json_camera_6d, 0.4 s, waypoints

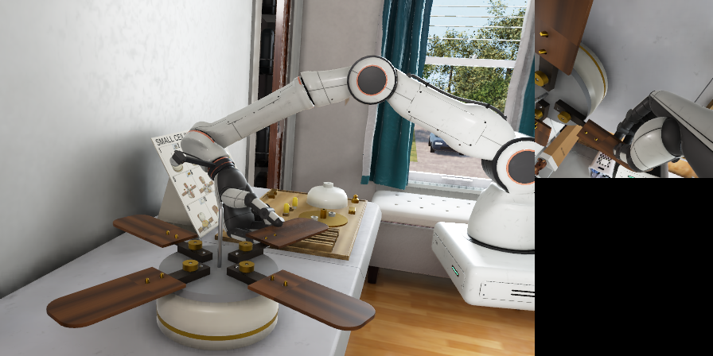R 15 99 975, 75 19 -64, -6 97 22, 0, tips 22 56 176, 33 78 178, 9 78 177, -14 61 79, -32 60 72. Base. Camera 432, 5 -97 -23
{"arm": {"position": [0.015, 0.099, 0.975], "rotation": [-0.663, 0.128, -0.738, -0.061, 0.973, 0.224], "gripper": 0.000, "thumb": [0.022, 0.056, 0.176], "index": [0.033, 0.078, 0.178], "middle": [0.009, 0.078, 0.177], "ring": [-0.014, 0.061, 0.079], "little": [-0.032, 0.060, 0.072]}, "base": [0.000, 0.000, 0.000]}

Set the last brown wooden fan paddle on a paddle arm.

{"arm": {"position": [0.015, 0.105, 0.976], "rotation": [-0.664, 0.157, -0.731, -0.044, 0.968, 0.248], "gripper": 0.000, "thumb": [0.023, 0.073, 0.170], "index": [0.032, 0.070, 0.175], "middle": [0.008, 0.069, 0.173], "ring": [-0.015, 0.061, 0.080], "little": [-0.031, 0.060, 0.072]}, "base": [0.000, 0.000, 0.000]}
